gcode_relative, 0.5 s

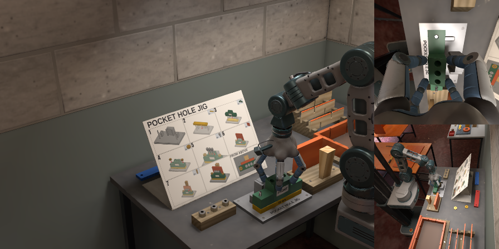R 369 169 97, 1 0 -100, 62 -79 1, 67, tips 0 -43 157, 43 0 157, 0 43 157, -43 0 157. Base. Camera -402 1237 926, 67 -60 -44, -68 -73 -4

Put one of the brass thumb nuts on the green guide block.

G91 G1 X55.1 Y-45.8 Z37.0 A0.0 B0.3 C16.5 S72.4
